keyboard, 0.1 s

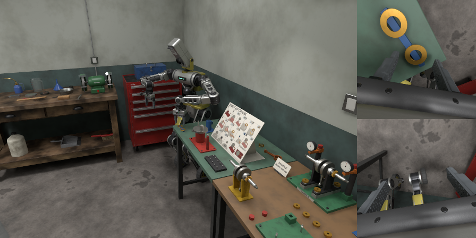R -283 751 2141, 0 100 0, -66 0 75, 110. L -4 810 1853, 0 100 0, -89 0 46, 65. Base. Camera 850, -1 39 92, 100 2 0

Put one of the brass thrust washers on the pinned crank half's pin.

L> f4
